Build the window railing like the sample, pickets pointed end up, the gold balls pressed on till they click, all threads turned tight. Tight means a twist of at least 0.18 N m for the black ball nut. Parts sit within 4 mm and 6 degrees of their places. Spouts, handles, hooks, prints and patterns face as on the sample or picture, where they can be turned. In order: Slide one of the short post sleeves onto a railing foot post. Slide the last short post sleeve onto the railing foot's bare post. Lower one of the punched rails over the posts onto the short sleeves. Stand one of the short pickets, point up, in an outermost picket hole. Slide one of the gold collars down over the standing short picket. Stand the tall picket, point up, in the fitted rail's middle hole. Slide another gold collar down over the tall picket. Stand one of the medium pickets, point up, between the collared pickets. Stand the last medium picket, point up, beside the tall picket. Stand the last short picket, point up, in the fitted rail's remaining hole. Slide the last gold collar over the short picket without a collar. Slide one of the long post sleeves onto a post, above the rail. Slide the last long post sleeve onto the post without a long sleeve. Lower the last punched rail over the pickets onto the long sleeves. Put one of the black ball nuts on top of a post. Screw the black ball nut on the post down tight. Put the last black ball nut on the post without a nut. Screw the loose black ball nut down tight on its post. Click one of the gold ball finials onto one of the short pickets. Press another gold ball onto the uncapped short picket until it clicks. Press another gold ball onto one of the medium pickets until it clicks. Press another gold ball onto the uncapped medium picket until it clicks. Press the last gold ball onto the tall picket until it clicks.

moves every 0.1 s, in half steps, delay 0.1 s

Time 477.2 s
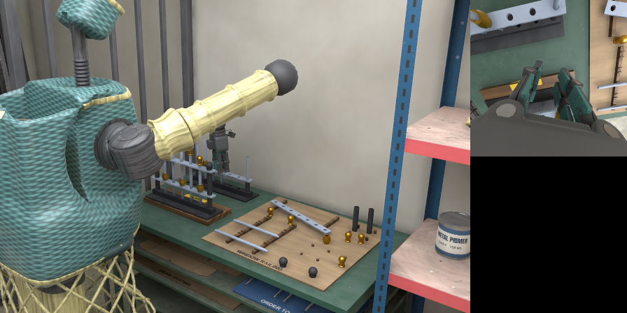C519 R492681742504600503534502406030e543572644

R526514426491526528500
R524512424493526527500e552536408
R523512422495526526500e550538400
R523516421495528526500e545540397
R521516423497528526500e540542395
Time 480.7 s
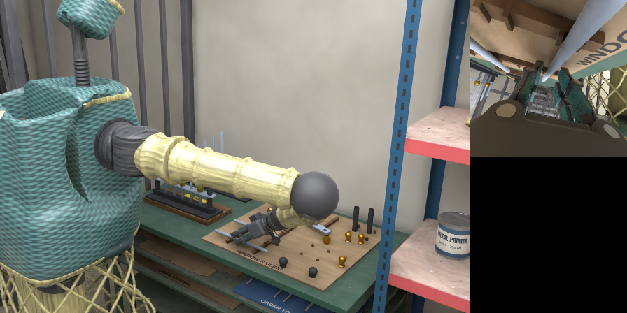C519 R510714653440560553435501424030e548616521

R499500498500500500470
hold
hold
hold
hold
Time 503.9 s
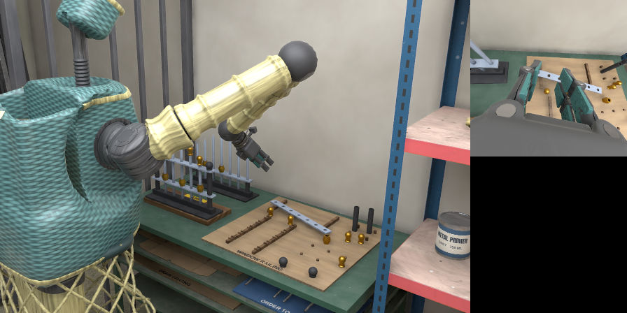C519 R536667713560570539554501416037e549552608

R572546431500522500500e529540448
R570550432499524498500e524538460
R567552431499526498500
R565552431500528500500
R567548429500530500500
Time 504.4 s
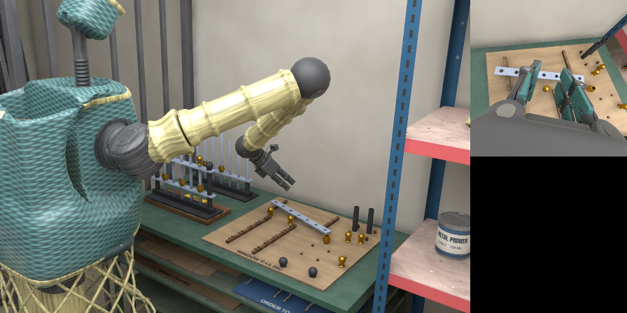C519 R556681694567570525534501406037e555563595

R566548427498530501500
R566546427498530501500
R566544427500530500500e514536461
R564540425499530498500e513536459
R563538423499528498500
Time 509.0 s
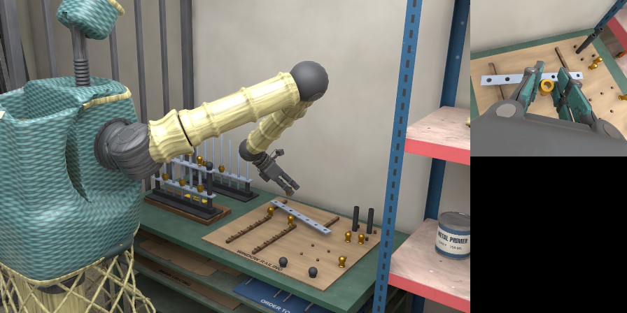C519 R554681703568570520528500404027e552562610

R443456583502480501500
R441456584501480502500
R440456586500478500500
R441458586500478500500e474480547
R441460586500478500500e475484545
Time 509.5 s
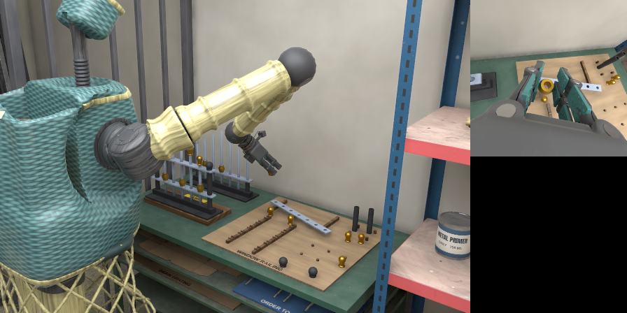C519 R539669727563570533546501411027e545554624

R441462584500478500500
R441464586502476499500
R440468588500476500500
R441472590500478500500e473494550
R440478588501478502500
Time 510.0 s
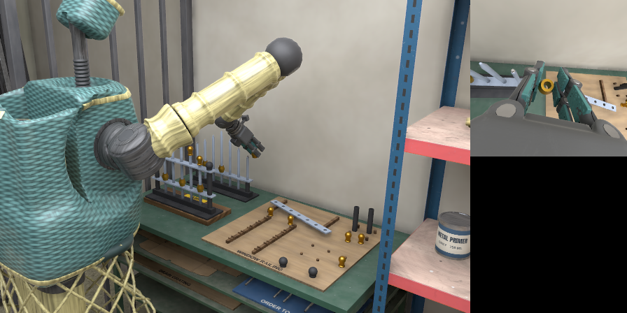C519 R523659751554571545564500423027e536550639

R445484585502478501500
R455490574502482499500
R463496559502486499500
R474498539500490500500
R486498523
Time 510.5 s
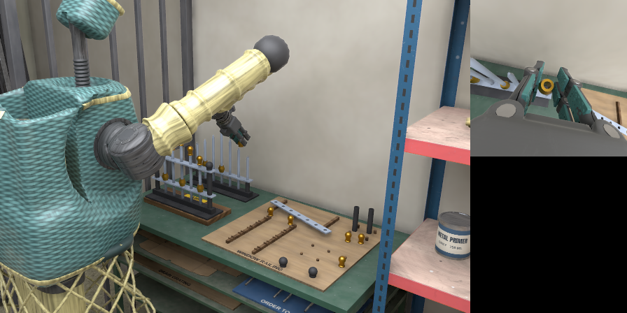C519 R510656771546570554576500435027e529551650

R496498509
hold
R499500498502498499500
hold
hold
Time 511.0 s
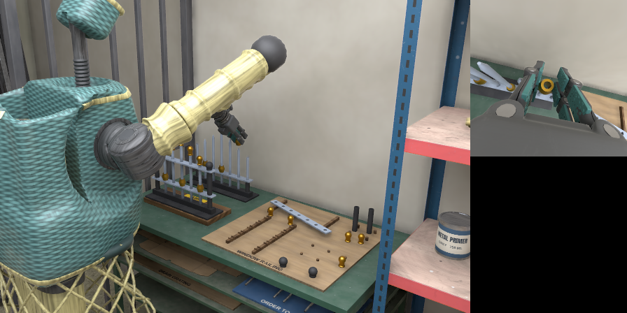C519 R509656773545570555577500436027e529551651

hold
R498500501
R500504500
R502512501
R502518501501502502500e507518504
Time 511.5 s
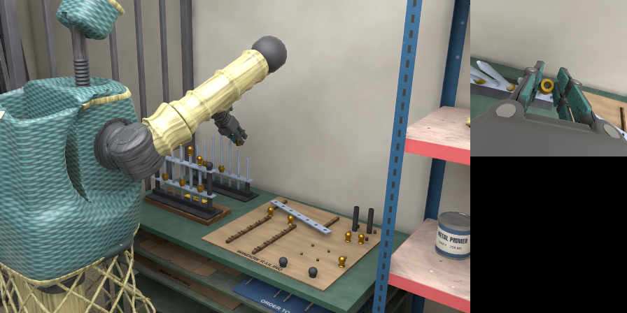C519 R510657773545570555577501436027e529552651

R500522500e506520507
R500526500500500500500e505518509
R498528501e503518512
R498540499e504526513
R498556499e505536517
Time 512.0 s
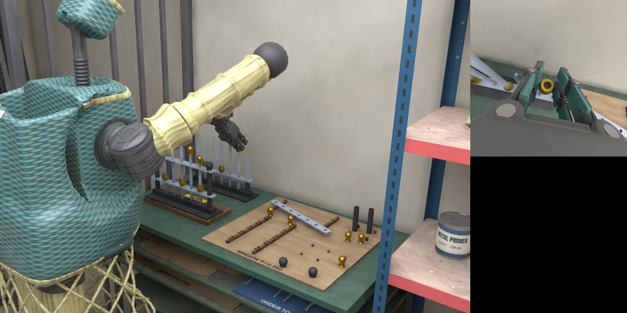C519 R510664773545570555576501436027e531556653

R500566500e506544521
R500568500e506546521
R500568500e506550521
R499568498
R498560499
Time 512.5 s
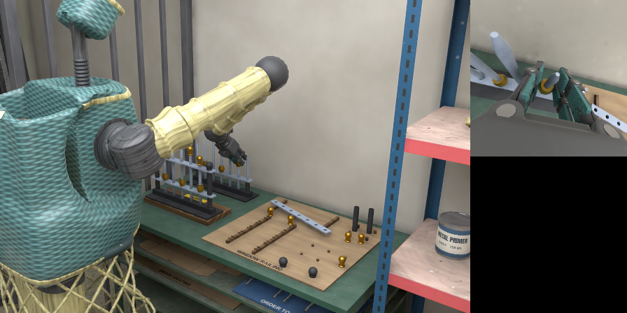C519 R510685773545570555576501435027e532571660

R498550501
R500536500
R499524498
R498512499
hold
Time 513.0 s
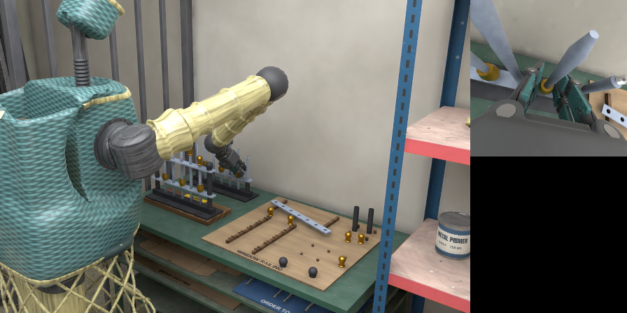C519 R510694773545570555576501435027e533577662

hold
hold
R500500500
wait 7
R500500500500500500510
R500500500500500500508
hold
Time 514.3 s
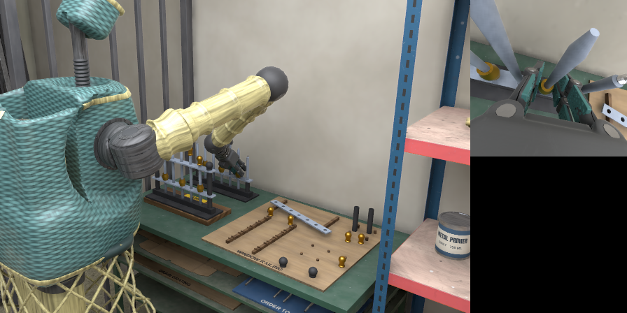C519 R510694773545570555576501436030e533577662

hold
R498496501
R500486500
R500470500
R500446500
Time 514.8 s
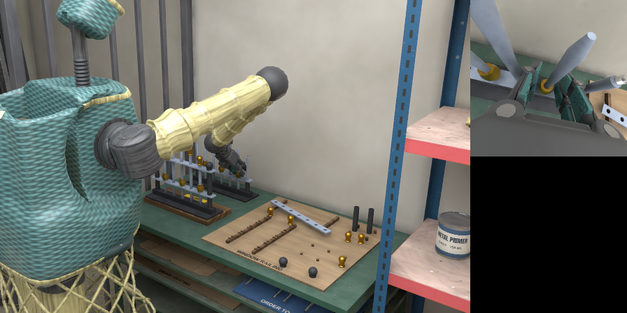C519 R510692773545570555576501436035e532575662

R499426498
R500414500
R498412501
R498414501e492444473
R500420500e494450473
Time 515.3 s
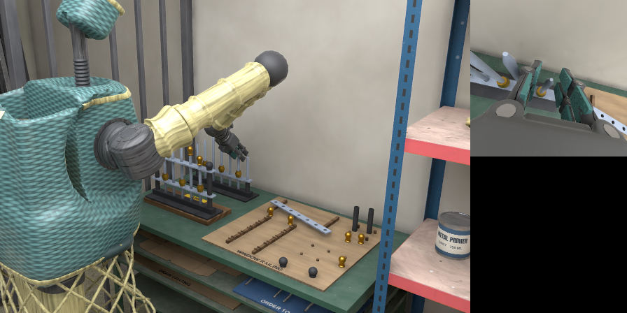C519 R510673773545570555577501436035e531562656

R504434499e495460476
R507454496498500501500e500470477
R525478480495498504500e513482467
R548494463492496507500e527490450
R568504447490496509500e539494433
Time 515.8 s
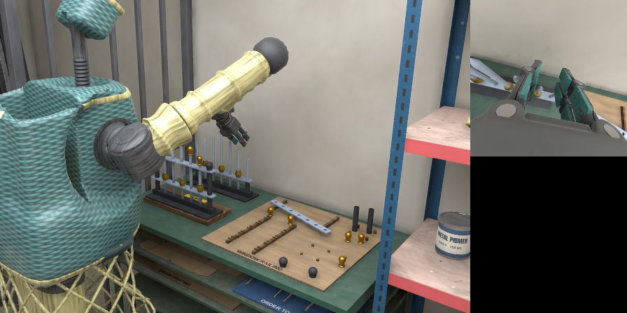C519 R512658771544572554577501436035e531552649

R578506438488496510500e540496424
R583504434486494510500e539496420
R583506434484494511500e537498419
R583508434484494511500e534502424
R585510434486494510500e533508426
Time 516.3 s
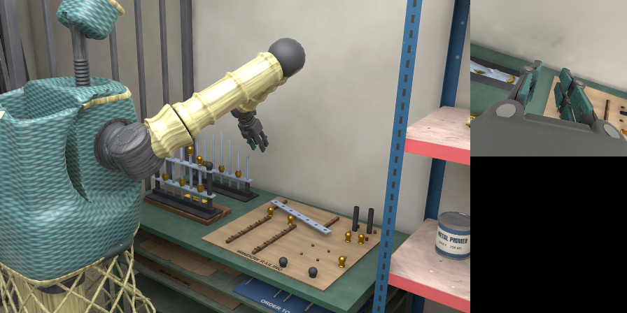C519 R535659752533582546580501440035e543551624

R585512434486494510500e531512427
R582514432486494510500e528518432
R583514434486496508500e529524433
R583514434484496509500e528530438
R583518434484494509500e525532441
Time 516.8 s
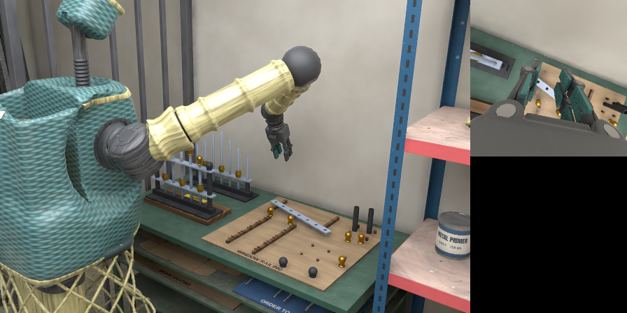C519 R556662735524589538583501444035e550555608

R584518436486494508500e524536445
R584520436486494508500e521534450
R583522434485494506500e517532460
R581524435485496506500e515532465
R582524437486496508500e514536471
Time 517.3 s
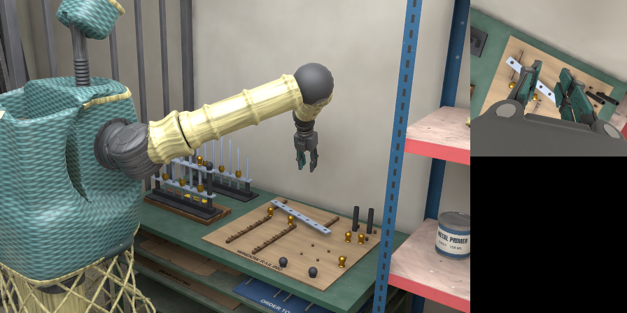C519 R579668716514595526586501449035e556565593

R582526437486496508500e512534478
R582528437485498506500e511534482
R582528437487498504500e511532487
R582530439487496504500e508528491
R582530437489494505500e508530493
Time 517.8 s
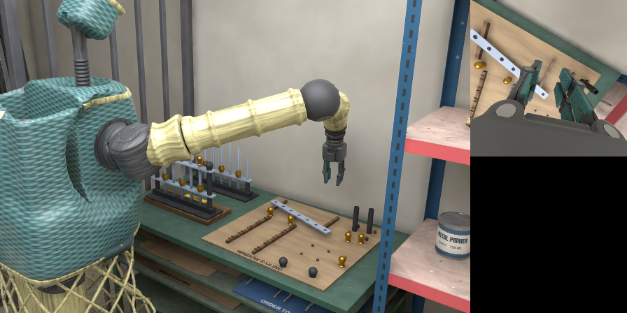C519 R604677697506599513588501452035e560576586

R580532437489494505500e509534495
R576534440488494503500e509536502
R572534446490494503500e508536506
R559528454492496502500
R546520464494496500500
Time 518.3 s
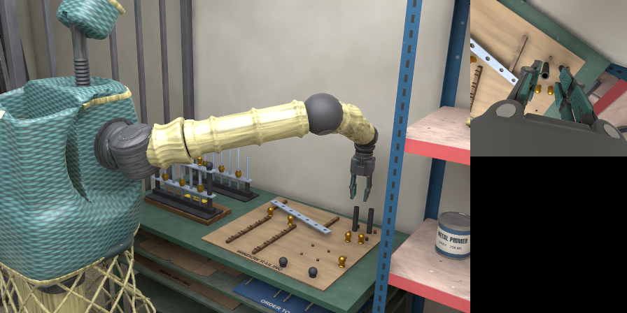C519 R625686680500600504590502457035e562585586

R531512477496498499500
R517508487
R505504494498500499500
hold
hold
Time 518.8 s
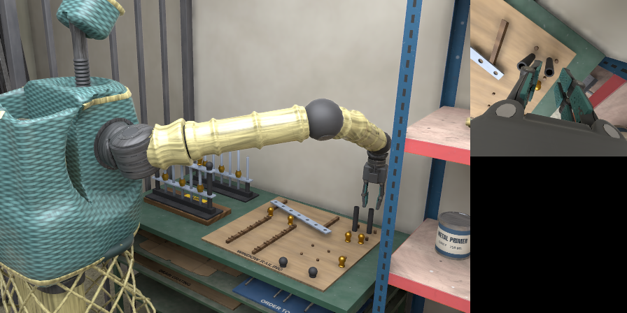C519 R631689675499600501591501458035e562587587

hold
R499500502
R501510504
R501522504500498500500
R499536504
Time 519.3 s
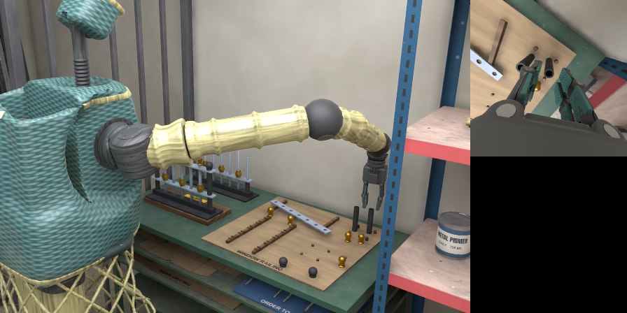C519 R632692675500600500591500459035e562588588

R499542502e505528509
R498536501
R500522500
R498510501
hold
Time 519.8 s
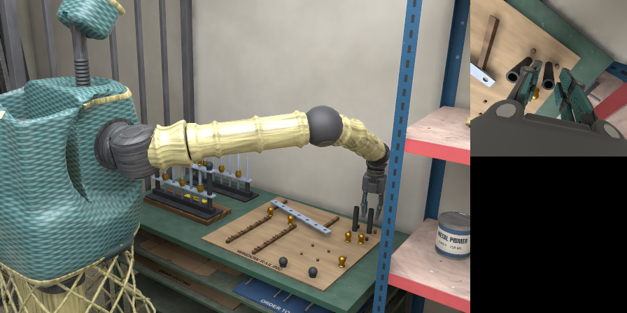C519 R632700675500600500591500459035e563593590

hold
R498498501500500500465
hold
hold
hold
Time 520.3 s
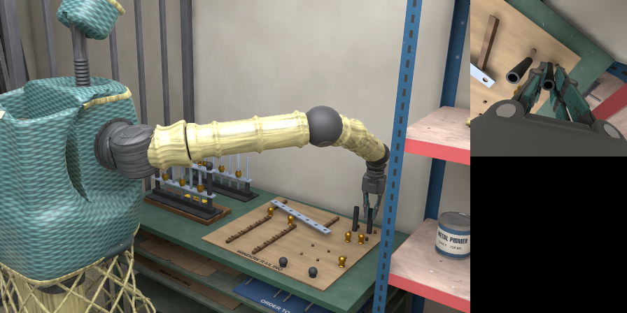C519 R631700676500600500591500459016e563593590

hold
hold
R498484501
R498466501
R498436501
R497414503500498500500
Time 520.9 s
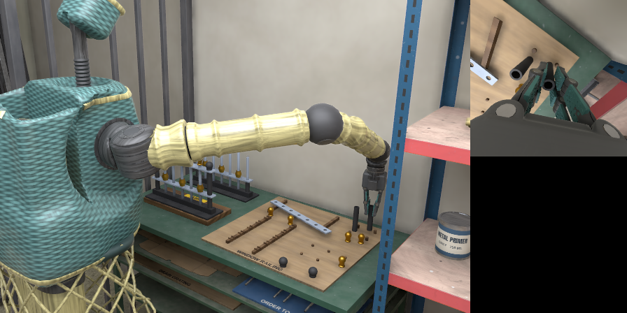C519 R631693675500600500591500459016e563589589

R493396512500496500500e494460485
R484394523500492500500
R468400534500488500500
R453408545500488500500
R436422552498488501500e488460510
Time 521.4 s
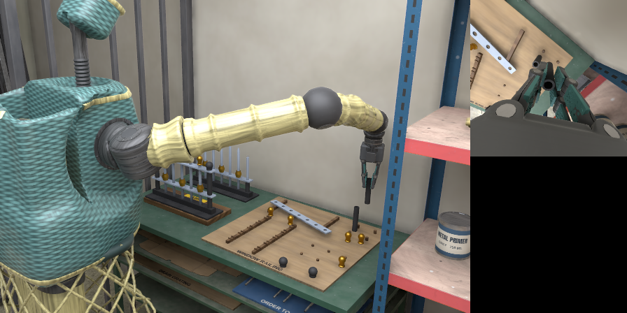C519 R625666683500600501594500467016e560576587

R424436553498486501500
R416450555501486502500
R412458557501488502500e489468518
R410466557500490500500e489472520
R408468558500490500500e489472526
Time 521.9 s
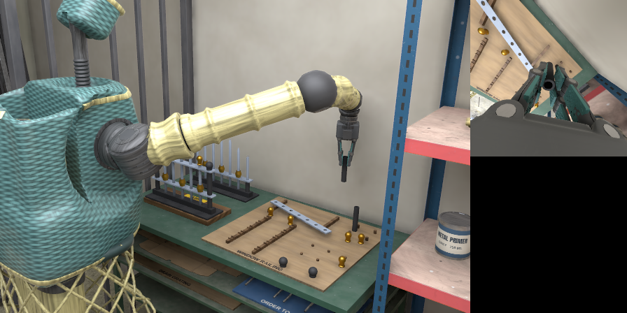C519 R603653698500600501598500478016e557566591

R404472557501490502500e489474528
R403476555501490502500e488476531
R405478554500492500500e487478535
R405480554500492500500
R404482557501492502500
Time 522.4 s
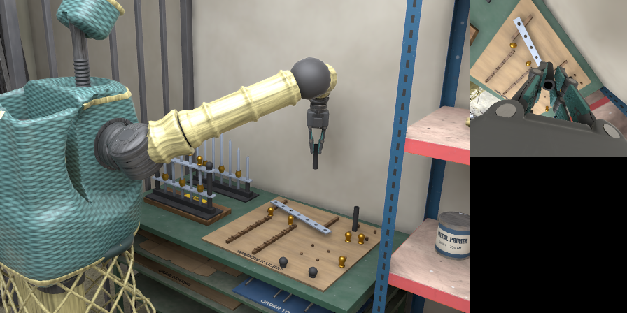C519 R580647712500600500599500486016e554561598

R402482556501492502500e484480544
R403482555500492500500e482482547
R403484555500492500500e479480550
R404484557501492502500e478480552
R403484555501494502500e476482555
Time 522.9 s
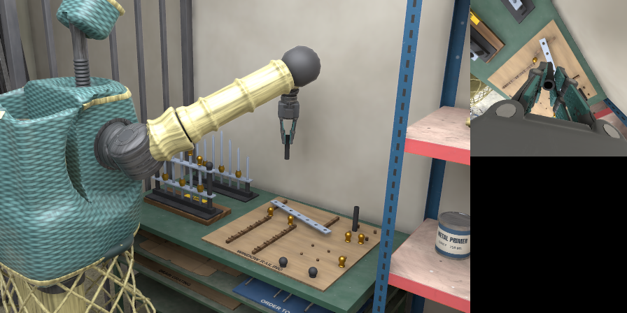C519 R551642730500600500600500494016e548553614

R404484557500494500500e473484558
R404486557500494500500e470486561
R405488559501492502500e468486561
R407486558501492502500e466486564
R407488558500494500500e465490564
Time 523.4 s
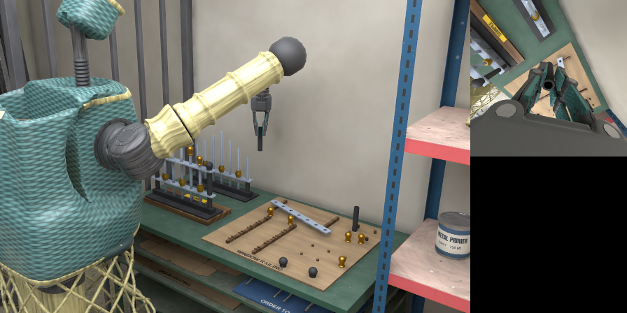C519 R525639746499600500600501501016e539549631

R407488560502494499500e461492566
R408488562502492499500e457494569
R408488564500492500500e455496569
R408492564500492500500e452500570
R411494565501492502500e450504571
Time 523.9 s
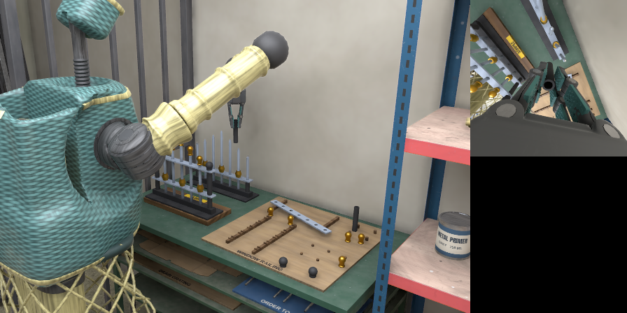C519 R503636762500600500600500507016e530547647

R414494569502492501500e448508571
R416496570502492499500e444512572
R417500574500490500500e439518576
R420504577500488500500e437524577
R426512582502488499500e435534577
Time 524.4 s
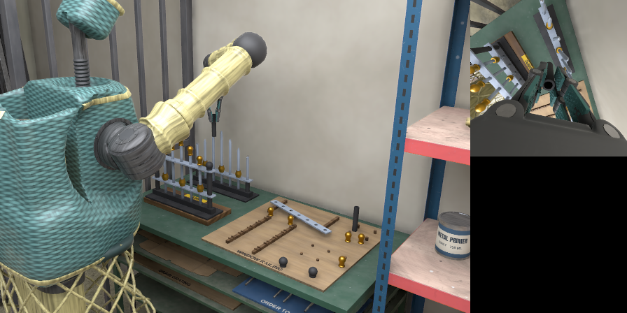C519 R477636784499600499599501517016e511552672

R431518585502486499500e432542576
R441528586502484499500e432552574
R451536583502484499500e433556569
R464538571502486499500e443556556
R477534557502490499500
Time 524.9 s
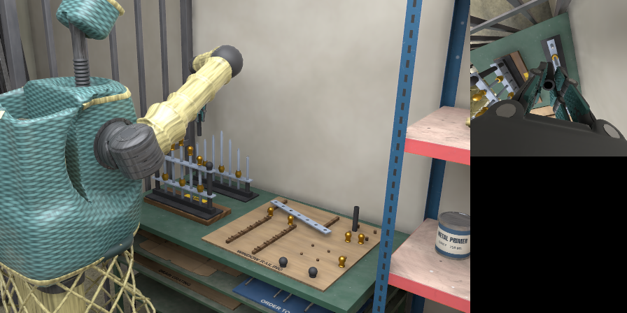C519 R463643804499600499596501529016e496563689

R490526536502492499500
R495516520
R500506508502498499500
R502500501
hold
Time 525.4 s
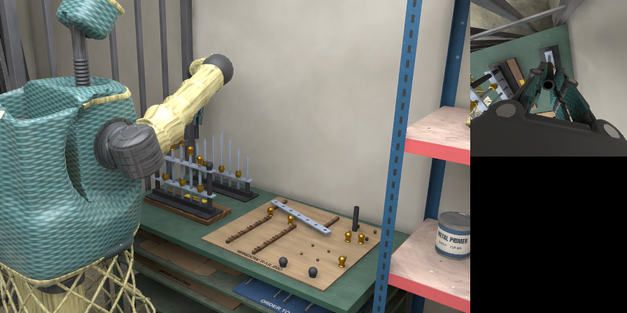C519 R461648812499600500594501534016e488572696

hold
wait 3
R502498499
hold
hold
R499500498
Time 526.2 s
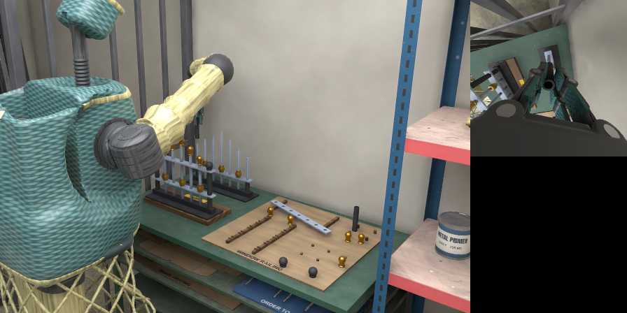C519 R461648812499600500594501534016e488572696

hold
R499504498
R500510500499500502500
R498518501
R498524501
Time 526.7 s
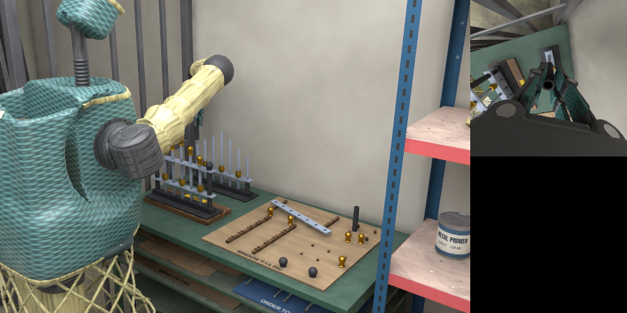C519 R461650812498600500594502534016e488572696

R499528498
R499530498
R499540498e506526507
R498558501
R500570500
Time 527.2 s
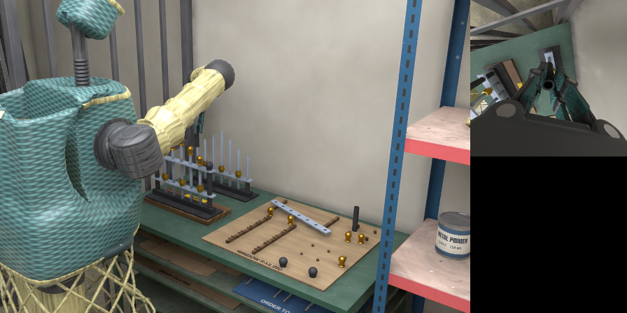C519 R461662812498600500594502534016e489579698

R500572500
R498566499
R498558499e504536505
R499542498
R499528498
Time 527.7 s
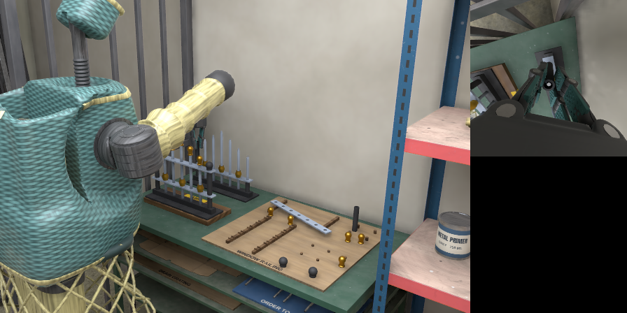C519 R461679812498600499594502534016e489588700

R498512501
R498502501
hold
R499500498
hold
R499500498500500500513
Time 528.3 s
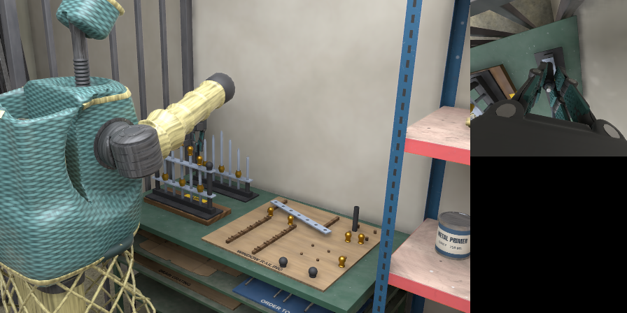C519 R461680812498600500594502534016e489589700

hold
hold
hold
R500492500
R500480500
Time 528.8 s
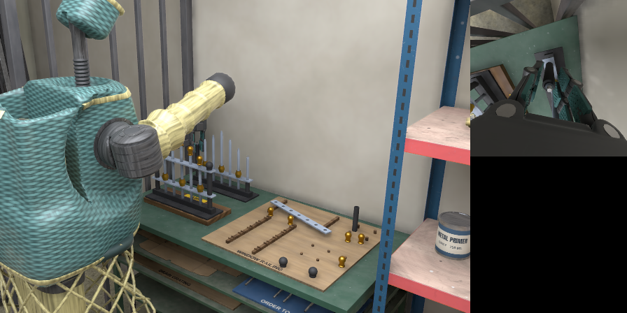C519 R461681812498600500594502534030e489589700

R500458500
R500434500
R503414497e505456488
R512404490e513450482
R527406480498504501500e525448472
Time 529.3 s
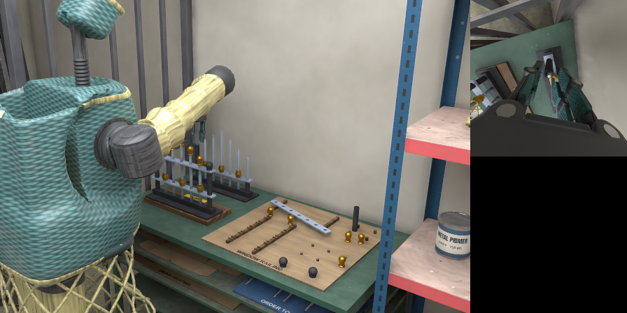C519 R461667811498600500594502534030e489581698

R548414465498506501500
R563430453501508502500
R575444443500508500500
R582458439498510501500e568460439
R584470436498512501500e571470436
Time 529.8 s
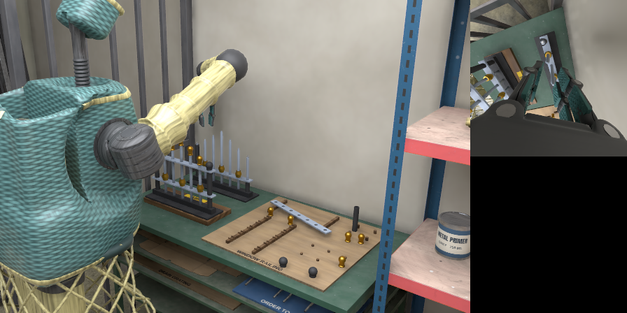C519 R477644799499600500596501528030e505563682

R587482435500512500500e570474432
R589488433500514500500e564474432
R588494431498514501506e560480433
R587498433498514501500e556484434
R585506434498516501500e554490434
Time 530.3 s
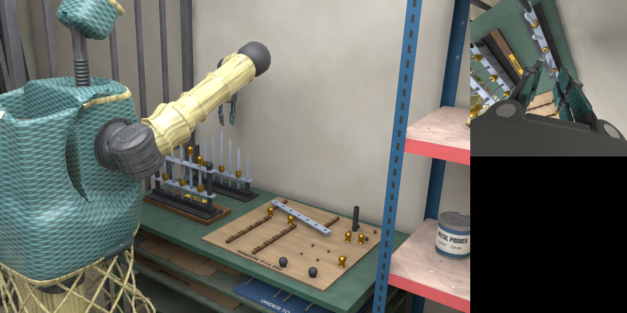C519 R501640780498600501599502516033e523557663

R587510433498518501500e551492433
R587512433499518498500e549494432
R584514432499518498500e545498433
R584520432498520501500e543500433
R582524432498522501500e540502436
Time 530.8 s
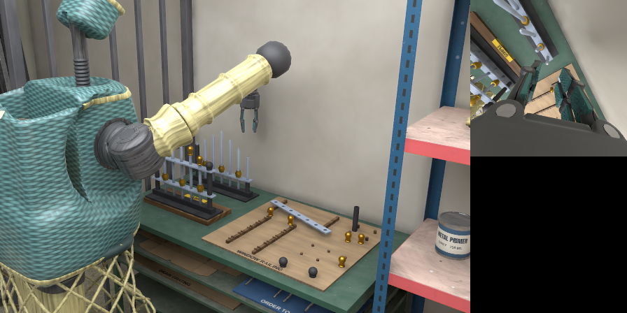C519 R524644762498600501600502498036e536555644

R583528434500524500500e538504437
R581532433499524498500e534508438
R581532433499524498500e533510441
R577534434500524500500e531510441
R579534434500524500500e528510444
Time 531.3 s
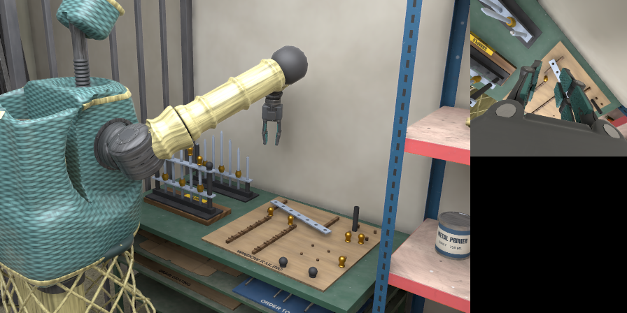C519 R547652743499600501597502476036e546558627

R579538434498524499500e526516445
R577538434498524499500e524518447
R577538434500524500500e524518447
R579536434500522500500e522518448
R579536434499522498500e521520450
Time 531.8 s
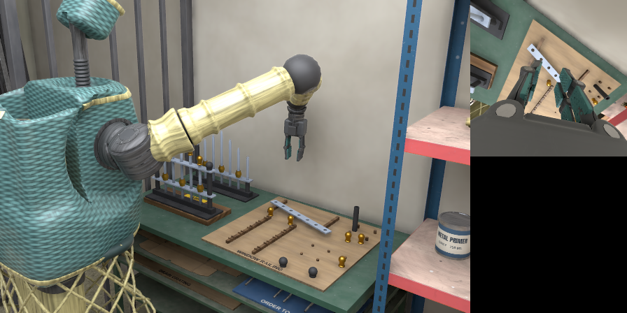C519 R568663724499600501589502454036e552563612

R579536434499522498500e520522453
R577536436500520500500e518524453
R579538434500520500500e515522458
R579538434499520498500e515524458
R577538434499520498500e514526461
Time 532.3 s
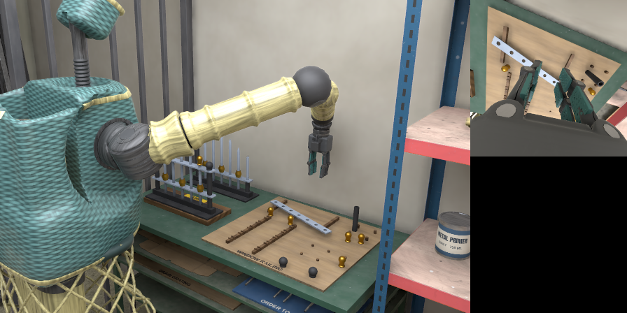C519 R588672707499600501579502439036e556568601

R577538434499520498500e512526463
R575536435500520500500e511526468
R573538437500520500500e512532469
R567536443499518498500e509528474
R553530453499514498500e508522483
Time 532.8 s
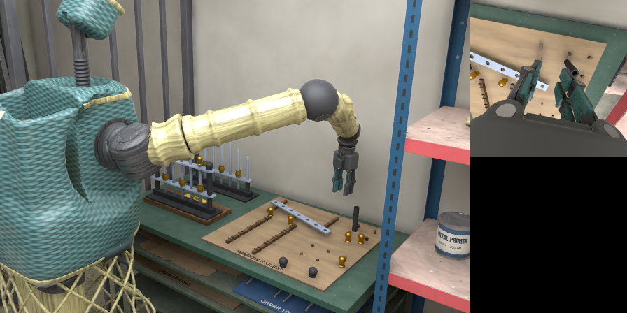C519 R611684687499600501565502424036e560577590

R538522466499512498500e505516488
R523514479499508498500
R511504488
R503500495500502500500
hold
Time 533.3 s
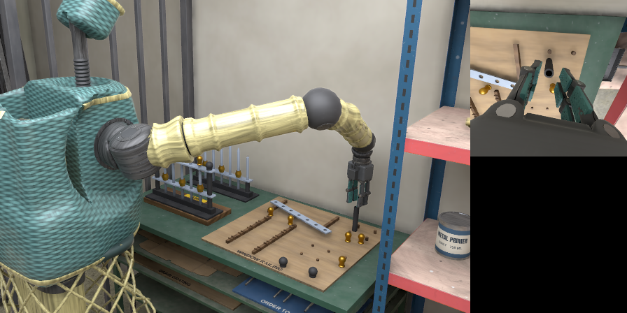C519 R619689680500600501559501419036e561580588

hold
hold
hold
R497498503
hold
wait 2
